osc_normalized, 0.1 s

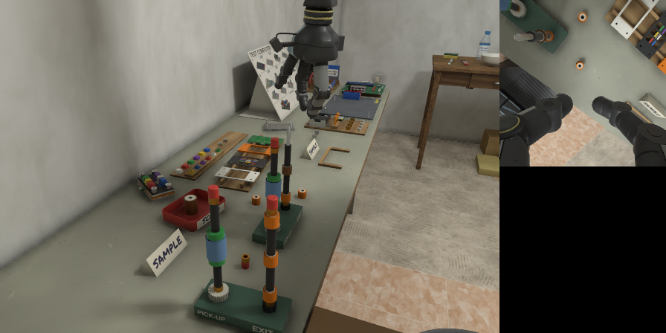R 549 64 252, 6 -3 -100, 76 -64 6, 23, tips 0 -24 176, 30 125 157, 0 22 178, -30 125 157. Camera 180 830 499, 51 -74 -43, -82 -57 0

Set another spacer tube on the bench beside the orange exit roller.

[-0.010, 0.107, 0.044, 0.000, 0.000, 0.000, 0.70, 0.000, 0.000, 0.000, 0.000, 0.000, 0.000, 0.000, 0.000, 0.000, 0.000, 0.000, 0.000]
